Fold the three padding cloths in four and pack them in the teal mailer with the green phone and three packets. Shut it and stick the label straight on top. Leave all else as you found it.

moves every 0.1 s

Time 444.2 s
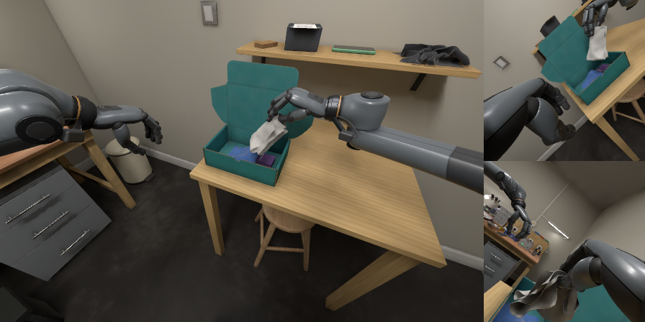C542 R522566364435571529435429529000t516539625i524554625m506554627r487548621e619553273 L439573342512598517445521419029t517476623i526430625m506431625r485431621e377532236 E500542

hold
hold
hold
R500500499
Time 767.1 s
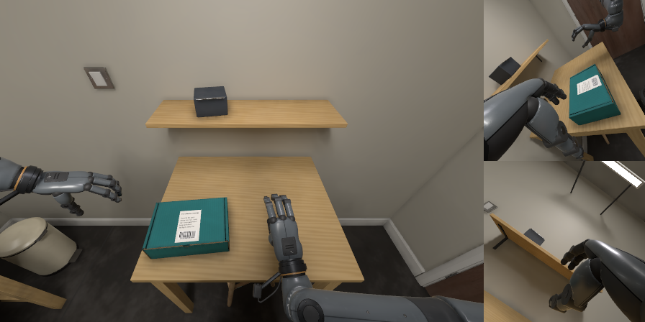C542 R521618321488538592495407537062t517507624i527586625m506586625r484586621e614595254 L398611322516598507410518459089t516506624i528401625m506401625r483401621e376532234 E500542

hold
hold
hold
hold
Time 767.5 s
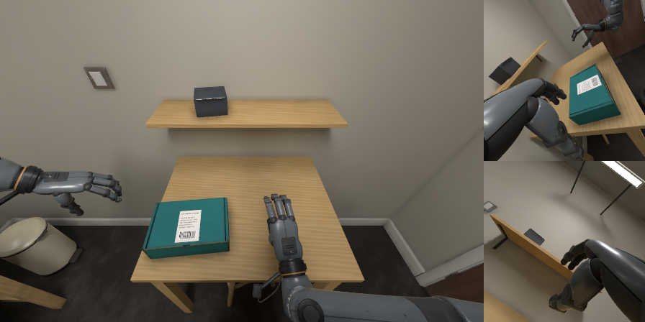C542 R521618321488538592495407537062t517507624i527586625m506586625r484586621e614595254 L398611322516598507410518459089t516506624i528401625m506401625r483401621e376532234 E500542

hold
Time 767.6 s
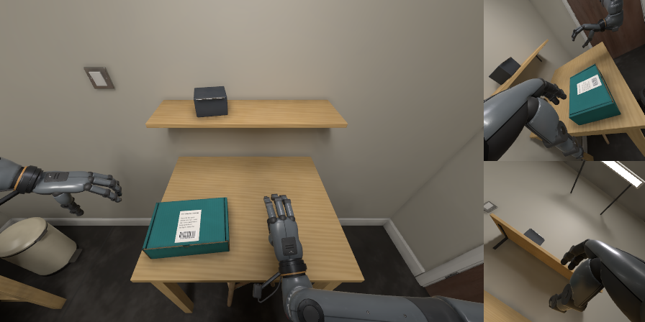C542 R521618321488538592495407537062t517507624i527586625m506586625r484586621e614595254 L398611323516598507410518459089t516506624i528401625m506401625r483401621e376532234 E500542

hold
hold
hold
hold
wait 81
done
